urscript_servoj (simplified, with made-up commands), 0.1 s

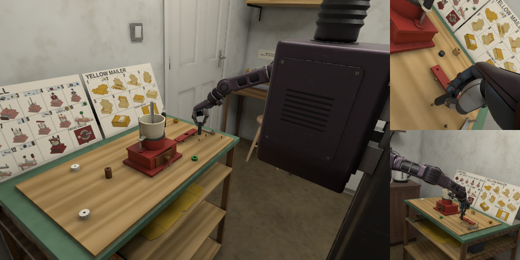R joints 78 62 -103 82 93 -29 -9, 549 -311 102, 1 0 -100, 90 44 1, 9, tips 13 26 104, 21 47 105, 5 48 105, -8 34 50, -18 33 45. Torso joints 720. Base. Camera -35 441 523, 57 -70 -43, -76 -65 5
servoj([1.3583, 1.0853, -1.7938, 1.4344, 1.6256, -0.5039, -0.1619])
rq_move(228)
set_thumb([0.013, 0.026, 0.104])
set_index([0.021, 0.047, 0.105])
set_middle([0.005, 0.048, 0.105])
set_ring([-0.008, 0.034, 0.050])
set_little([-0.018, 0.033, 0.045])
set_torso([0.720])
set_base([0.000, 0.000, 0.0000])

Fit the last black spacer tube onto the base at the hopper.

servoj([1.4970, 1.1190, -1.8128, 1.5403, 1.5647, -0.6124, -0.0317])
rq_move(255)
set_thumb([0.014, 0.038, 0.100])
set_index([0.019, 0.041, 0.103])
set_middle([0.005, 0.043, 0.103])
set_little([-0.018, 0.034, 0.044])
set_torso([0.723])
set_base([0.000, 0.000, 0.0001])
